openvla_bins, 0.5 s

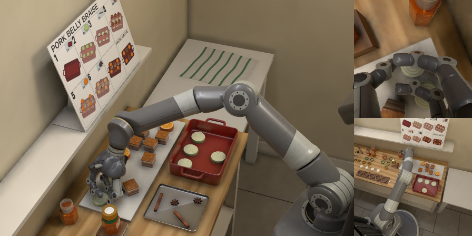R -263 268 1757, -32 87 38, -68 -49 54, 65, tips 0 -44 176, 30 -21 141, 0 44 178, -30 -21 141. Base. Camera 1376, -1 -76 -65

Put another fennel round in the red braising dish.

128 128 128 128 128 128 79 128 136 128 128 128 128 128 121 129 128 128 128 128 128 128
